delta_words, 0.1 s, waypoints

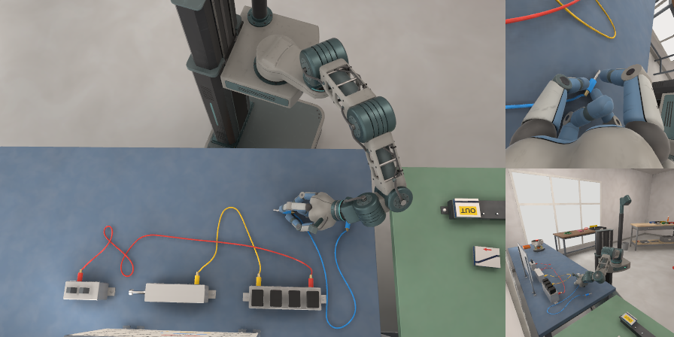R 57 1276 262, -77 63 11, 14 0 99, 10, tips 0 -14 158, 37 0 158, 0 15 159, 24 0 99. Base. Camera 1292, -5 95 30, 100 5 0

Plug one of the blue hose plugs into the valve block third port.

R up 1 tipaway 0 close 4t500501500i500500500m500497499r500500501 B500500500
